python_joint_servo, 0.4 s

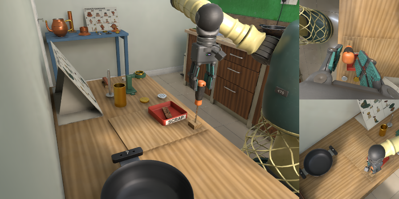R joints 124 35 75 114 117 85 -7, 612 -40 205, 0 -2 -100, 99 -15 0, 48. Torso joints 479. Base. Camera 1088 576 531, -36 -81 -46, -92 40 0
arm.servo_j([2.158, 0.604, 1.312, 1.981, 2.044, 1.490, -0.125])
arm.gripper.move(0.048)
torso.move(0.479)
base.move(0.000, 0.000, 0.000)

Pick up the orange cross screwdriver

arm.servo_j([2.137, 0.608, 1.292, 2.004, 2.012, 1.456, -0.117])
